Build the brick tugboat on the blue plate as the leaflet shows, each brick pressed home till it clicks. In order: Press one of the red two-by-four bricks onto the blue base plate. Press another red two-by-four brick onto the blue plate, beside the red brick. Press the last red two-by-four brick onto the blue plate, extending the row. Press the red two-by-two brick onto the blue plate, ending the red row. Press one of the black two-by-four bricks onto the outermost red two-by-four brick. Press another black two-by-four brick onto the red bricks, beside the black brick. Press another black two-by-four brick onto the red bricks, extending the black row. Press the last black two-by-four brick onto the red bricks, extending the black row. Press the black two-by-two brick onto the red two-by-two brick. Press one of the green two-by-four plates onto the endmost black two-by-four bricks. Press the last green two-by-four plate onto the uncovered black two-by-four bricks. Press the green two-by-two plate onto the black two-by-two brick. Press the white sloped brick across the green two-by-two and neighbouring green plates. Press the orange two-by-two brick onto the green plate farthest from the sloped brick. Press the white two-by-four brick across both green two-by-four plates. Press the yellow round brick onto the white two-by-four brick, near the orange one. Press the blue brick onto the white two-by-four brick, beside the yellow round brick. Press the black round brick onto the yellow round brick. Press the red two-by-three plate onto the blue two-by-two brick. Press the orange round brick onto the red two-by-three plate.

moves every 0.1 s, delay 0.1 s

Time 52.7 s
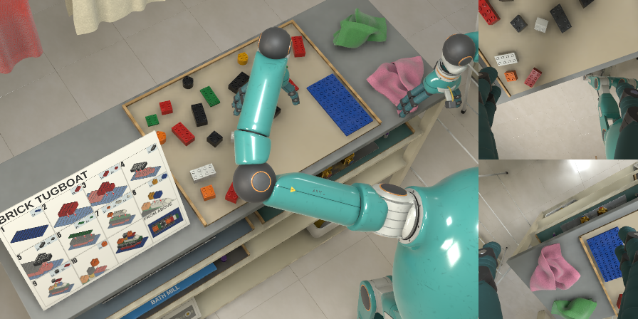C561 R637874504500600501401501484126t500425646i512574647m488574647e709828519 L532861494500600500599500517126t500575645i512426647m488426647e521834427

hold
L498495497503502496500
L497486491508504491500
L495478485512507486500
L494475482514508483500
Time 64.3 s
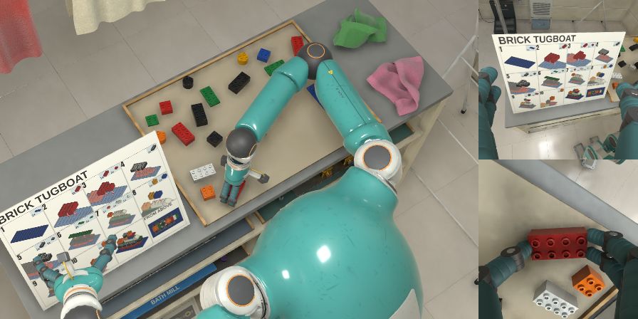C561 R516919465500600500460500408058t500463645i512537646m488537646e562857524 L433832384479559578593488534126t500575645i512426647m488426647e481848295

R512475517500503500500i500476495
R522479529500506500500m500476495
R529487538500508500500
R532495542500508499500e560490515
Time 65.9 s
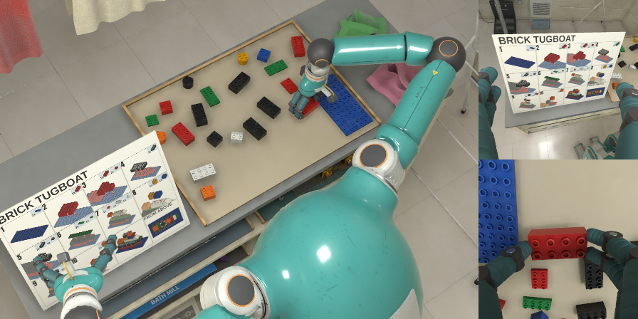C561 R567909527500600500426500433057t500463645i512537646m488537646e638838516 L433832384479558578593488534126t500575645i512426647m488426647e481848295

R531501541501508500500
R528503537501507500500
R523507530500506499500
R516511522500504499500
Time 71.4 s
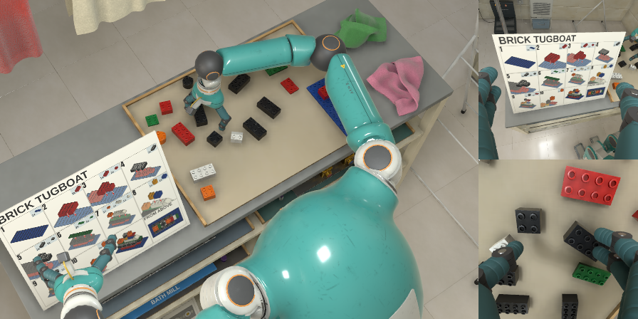C561 R494911513500600500420500560079t500452645i512547647m488547647e567852526 L433832384479559578593488534126t500575645i512426647m488426647e481848295

R471501488500512500500e471501484
R480502492500508500500
R487502494500505501500
R494501497500502501500
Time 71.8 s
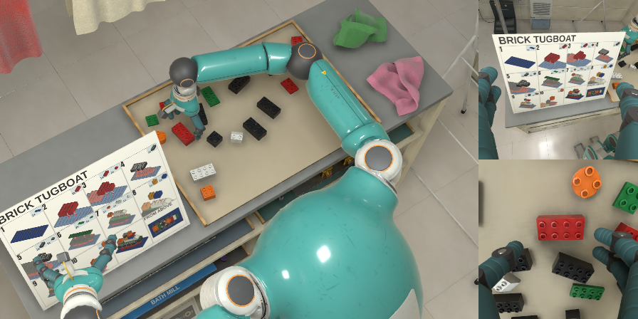C561 R481911508501600500432501573079t500452645i512547647m488547647e554852520 L433832384479559578593488534126t500575645i512426647m488426647e481848295

R498500499
hold
hold
R500505500
R501511500500501500500
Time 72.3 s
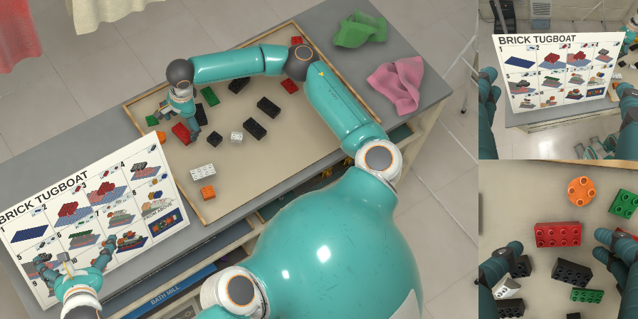C561 R479911507500600500433500575079t500452645i512547647m488547647e553852519 L433832384479558578593488534126t500575645i512426647m488426647e481848295

R501516500
R500518500t500505500i500496500m500496500
R500515500t500512500i500488500m500488500
R500510500t500512500i500488500m500488500
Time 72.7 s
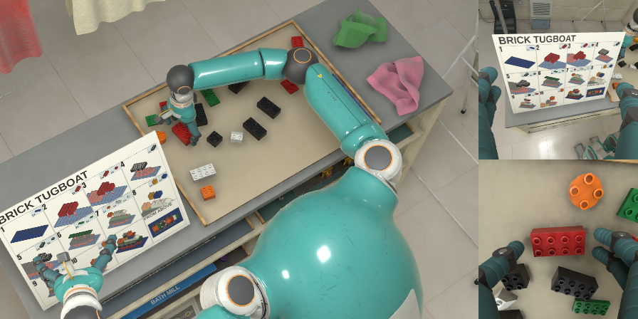C561 R479918507500600500434500575074t500454645i512545647m488545647e553856519 L433832384479558578593488534126t500575645i512426647m488426647e481848295

R500505500t500507500i500493500m500493500
Rt500507499i500495499m500495499
Rt500519496i500486498m500486498
Rt500529492i500478496m500478496
R501500500t500529492i500478496m500478496
R502491500t500531491i500476495m500475495
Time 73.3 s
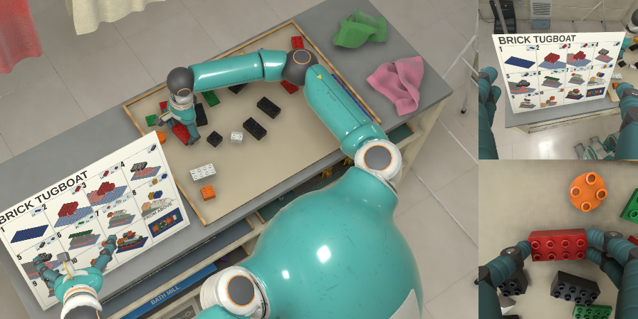C561 R479919507500600500434500575058t500462645i512537646m488537646e553857519 L433832384479558578593488534126t500575645i512426647m488426647e481848295

R505480502500499500500
R516474506500493500500
R530476510500487500500e529484516
R542484514500484500500e540487520
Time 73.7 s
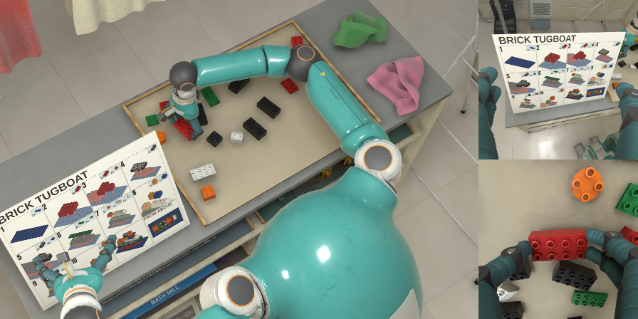C561 R482913508500600500431500572057t500463645i512537646m488537646e556854521 L433832384479558578593488534126t500575645i512426647m488426647e481848295

R547494515499482500500e546495520
R549500517499481500500e547497517
R549500517500481500500
R548499516500482499500
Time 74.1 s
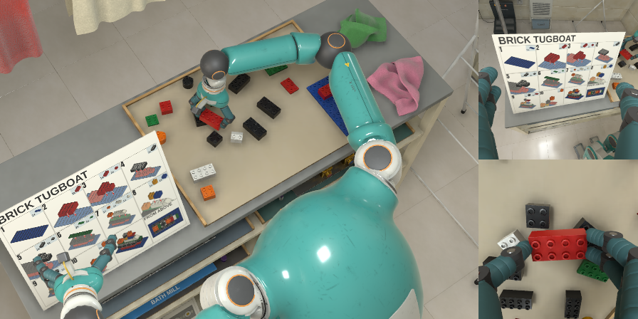C561 R502909514499600500415500552057t500463645i512537646m488537646e575850528 L433832384479558578593488534126t500575645i512426647m488426647e481848295

R549501516500482499500
R549501516500482499500
R549500516500482500500
R548500517499481500500
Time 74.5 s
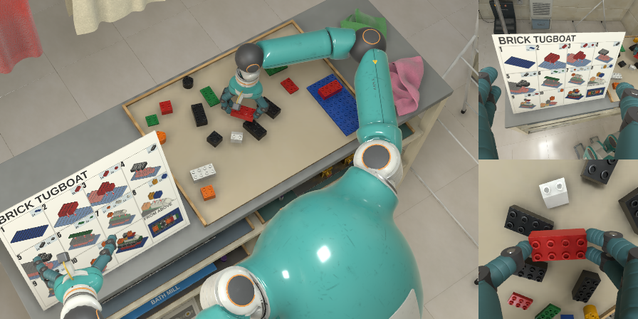C561 R526909520500600500403500524057t500463645i512537646m488537646e603848530 L433832384479558578593488534126t500575645i512426647m488426647e481848295

R549500517500481499500
R548500516500482499500
R549500516500482499500
R549500516500482499500
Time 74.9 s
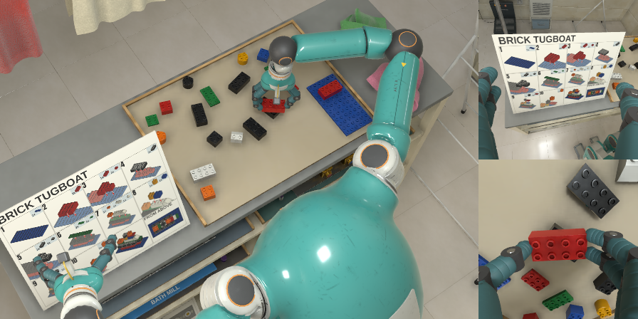C561 R544909526500600499400500500057t500463645i512537646m488537646e619845527 L433832384479558578593488534126t500575645i512426647m488426647e481848295

R549500516500481500500
R548500516500481500500
R548500516500482499500
R546500515500483499500
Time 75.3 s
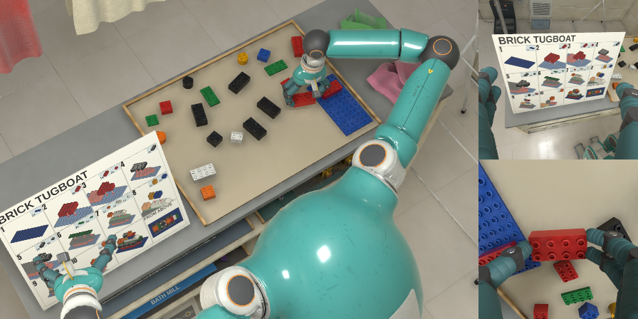C561 R566909531500600499404500473057t500463645i512537646m488537646e637839517 L433832384479558578593488534126t500575645i512426647m488426647e481848295

R541501514500484499500
R534501512500486499500
R527502509500489500500e515494484
R519504506500493500500
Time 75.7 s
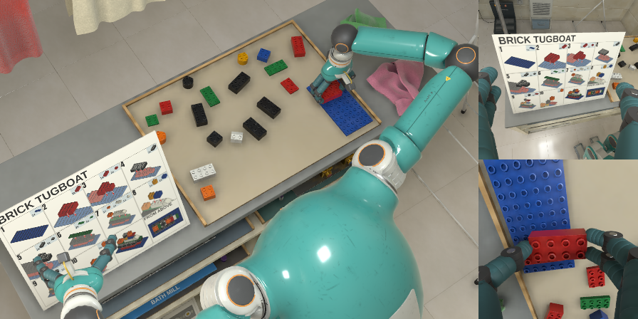C561 R585909537502600499414501450057t500463645i512537646m488537646e649832505 L433832384479558578593488534126t500575645i512426647m488426647e481848295

R511504504
R505503502500499499500
hold
hold
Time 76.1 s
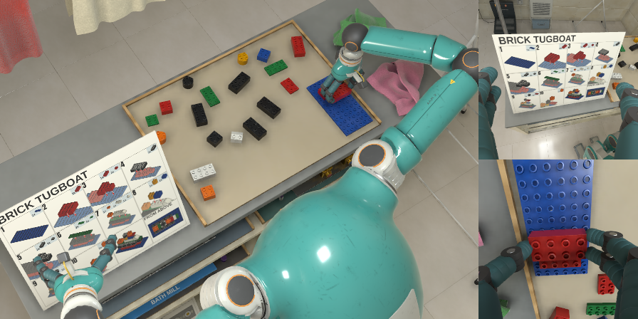C561 R589910538502600499416501446057t500463645i512537646m488537646e651831503 L433832384479558578593488534126t500575645i512426647m488426647e481848295

R500500500
R500501500
R500505501501499501500
R499510501501499502500
R499513501
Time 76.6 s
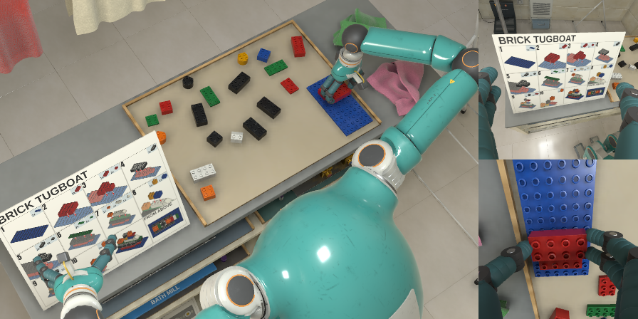C561 R589912538501600500417501445057t500463645i512537646m488537646e650831503 L433832384479558578593488534126t500575645i512426647m488426647e481848295

R499514501
R500510501
R500506501
hold
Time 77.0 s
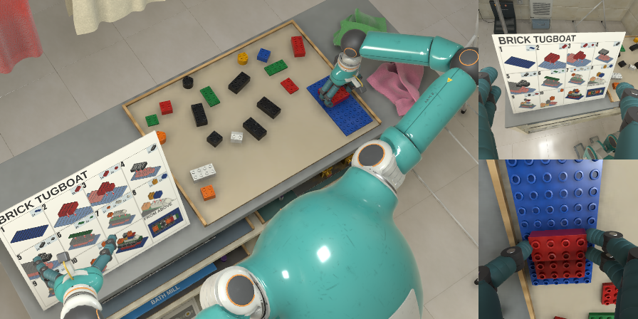C561 R589917539501600500417500445057t500463645i512537646m488537646e650832504 L433832384479559578593488534126t500575645i512426647m488426647e481848295

hold
hold
R500506500500500501500
R500511500499500502500
R501514500499500502500
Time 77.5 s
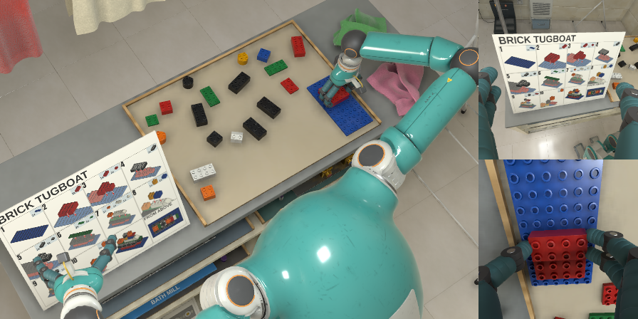C561 R589917539499600500417500445057t500463645i512537646m488537646e650832504 L433832384479558578593488534126t500575645i512426647m488426647e481848295

R500516501
R500515500
R500516500498500500500
hold
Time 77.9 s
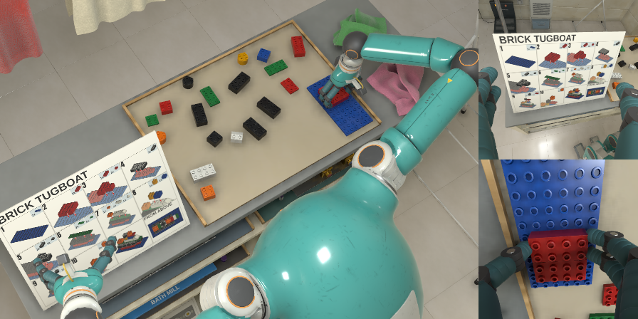C561 R589918539498600500417499445057t500463644i512537646m488537646e650832504 L433832383479558578593488534126t500575645i512426647m488426647e481848295

hold
hold
R500506500t500516498i500488499m500487499
R500497500t500501500i500500501m500500501
R500497500t500499500i500501500m500501500
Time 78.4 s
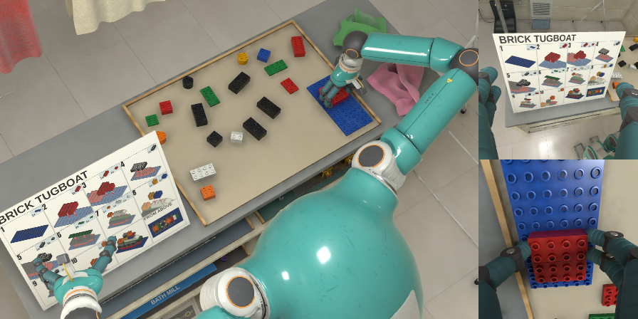C561 R589918539498600499417498445058t500463644i512537646m488537646e650832504 L433832383479558578593488534126t500575645i512426647m488426647e481848295

R500498500t500498500i500502500m500502500
Rt500497499i500503499m500503499
Rt500497500i500503500m500503500
hold
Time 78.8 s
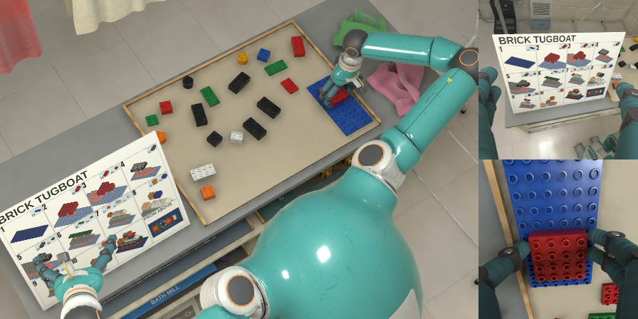C561 R589917539498600499417498445065t500459644i512541646m488541646e650832504 L433832384479558578593488534126t500575645i512426647m488426647e481848295

R500498501500499500500t500496501i500503500m500503500
R497490504500497500500t500494501i500506500m500506500
R493482510500493500500i500505500m500505500
R486484523500484500500
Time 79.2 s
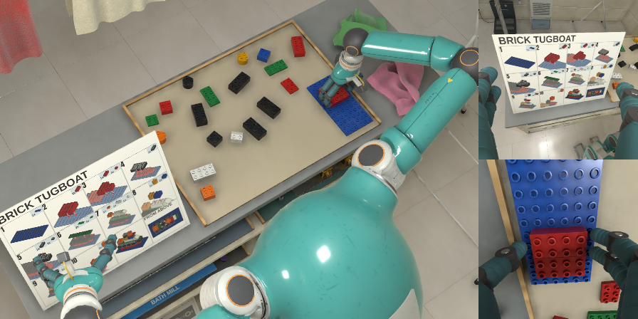C561 R589915540498600499418498443072t500455645i512544646m488544647e650832504 L433832384479558578593488534126t500575645i512426647m488426647e481848295

R479490536501475500500
R474496542501470500500t500499500
R473499544501469500500
R474501544501469500500e464517526
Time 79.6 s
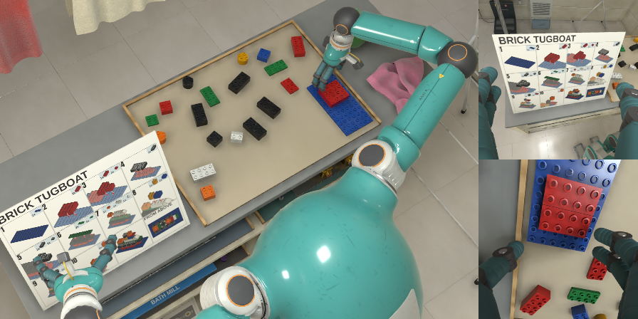C561 R580910556499600498445498417078t500452645i512547646m488547647e639839516 L433832384479558578593488534126t500575645i512426647m488426647e481848295

R474501543501469500500
R474500542502470500500
R476501539502472500500
R480500535502475500500
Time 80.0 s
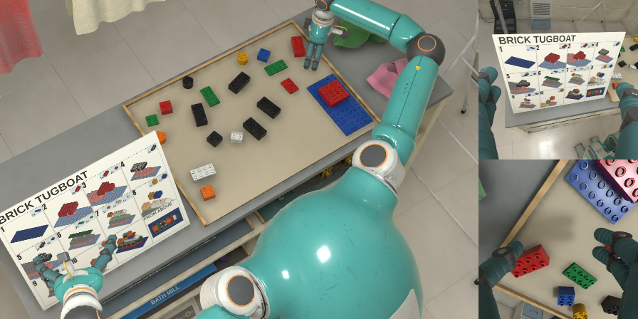C561 R571911572499600498481498402078t500452645i512547646m488547647e626844524 L433832384479558578593488534126t500575645i512426647m488426647e481848295

R484501528502480500500
R488502520502486500500
R491502514501491500500
R496501507501495500500
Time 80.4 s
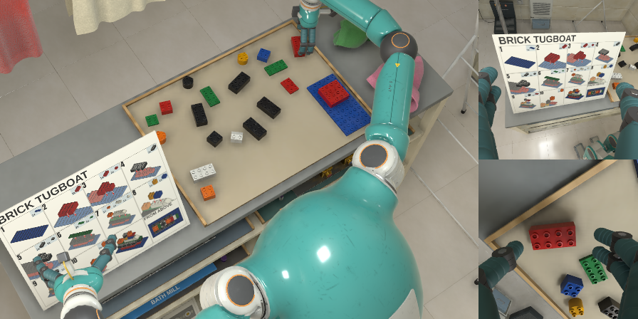C561 R564911585500600499511499401078t500452645i512547646m488547647e613849529 L433832384479559578593488534126t500575645i512426647m488426647e481848295

hold
hold
hold
R501505498500501500500
